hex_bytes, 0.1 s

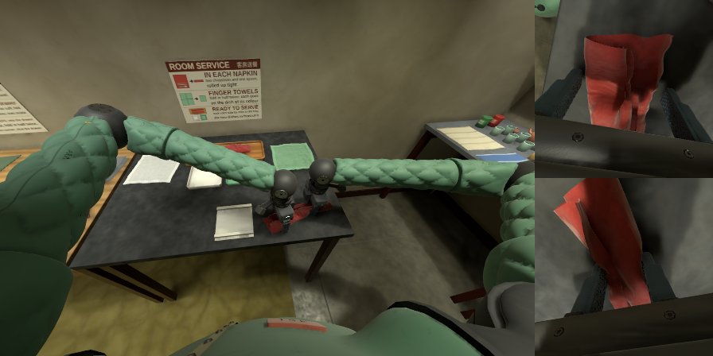R 181 616 420, 0 100 0, 15 0 -99, 40. L 47 612 363, 0 100 1, -33 -1 95, 92. Base. Head -7 46. Camera 1432, 0 72 69, 100 0 0

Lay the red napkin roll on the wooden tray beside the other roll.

8008008007FF8027DAA3B80280180E8108077FF2A2800800800800800
